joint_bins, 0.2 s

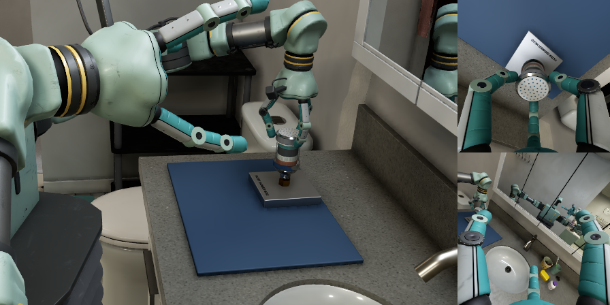R joints 97 51 -34 140 -129 83 -58, 395 -103 487, 71 70 -7, 70 -71 -1, 142, tips 0 -82 147, 71 41 147, -71 41 147. L joints 98 61 -82 69 -141 134 134, 511 521 153, -1 0 -100, -100 7 1, 59, tips 0 37 146, 33 -19 146, -33 -19 147. Torso joints 315. Base. Camera 441 -700 675, -4 90 -43, 99 8 6

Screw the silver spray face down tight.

128 128 128 128 128 128 128 255 128 128 128 128 128 128 128 128 128 128 128 128 128 128 128 128 74 128 124 128 125 129 128 131 129 128 128 128 128 128
